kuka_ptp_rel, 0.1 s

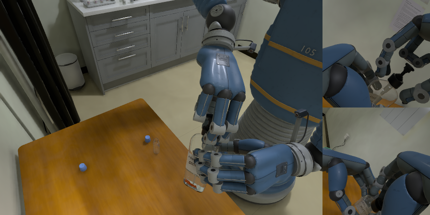R joints 109 29 67 106 -130 -29 52, 727 63 273, 35 16 -92, 53 78 34, 47, tips 26 38 198, 42 111 199, 11 111 200, -19 65 106. L joints 115 -9 -5 113 -20 89 67, 751 84 210, 48 -81 -34, -86 -34 -39, 39, tips 27 -40 198, 37 -105 199, 7 -104 199, -22 -102 193. Torso joints 238. Camera 1026 270 679, -40 -61 -69, -84 55 0

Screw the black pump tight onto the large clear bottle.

R: PTP_REL {A1 -0.03, A2 0.00, A3 0.03, A4 -0.02, A5 0.06, A6 -0.01, A7 -0.08}
R: GRIP(46.9)
L: GRIP(24.1)
